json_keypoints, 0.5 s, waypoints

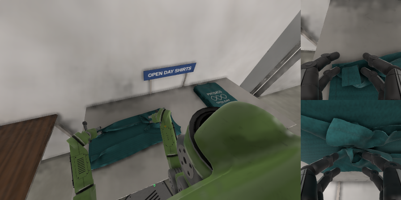R 466 -342 842, 51 -14 -85, 26 97 0, 47, tips 18 -32 147, 18 31 146, -18 32 147, -18 -32 147. L 628 99 839, 62 -17 -77, -26 -97 0, 47, tips 18 32 147, 18 -31 147, -18 -31 147, -18 31 147. Base. Head -34 46. Camera 99 -46 1542, 57 -39 -72, -57 -82 0
{"right": {"points": [404.1, -325.2, 943.9, 457.0, -374.4, 842.3, 474.2, -309.3, 842.1], "thumb": [18.2, -32.0, 146.6], "index": [18.4, 31.4, 146.5], "middle": [-18.4, 32.0, 146.7], "ring": [-18.4, -31.8, 146.9]}, "left": {"points": [553.8, 119.1, 930.5, 619.7, 66.8, 838.6, 636.8, 131.4, 838.4], "thumb": [18.4, 31.6, 146.7], "index": [18.4, -31.2, 146.7], "middle": [-18.4, -31.2, 146.5], "ring": [-18.4, 30.7, 146.9]}, "base": [0.0, 0.0, 0.000], "head": [-0.601, 0.799]}

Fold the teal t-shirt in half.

{"right": {"points": [404.3, -324.9, 994.4, 448.1, -371.7, 887.4, 465.5, -306.0, 887.4], "thumb": [18.2, -32.3, 146.7], "index": [18.4, 31.4, 146.4], "middle": [-18.4, 31.7, 146.6], "ring": [-18.4, -32.2, 146.8]}, "left": {"points": [534.6, 108.1, 998.8, 595.9, 75.7, 895.2, 589.5, 143.1, 892.5], "thumb": [18.4, 31.4, 146.7], "index": [18.4, -31.7, 146.5], "middle": [-18.4, -31.7, 146.4], "ring": [-18.4, 31.2, 146.8]}}
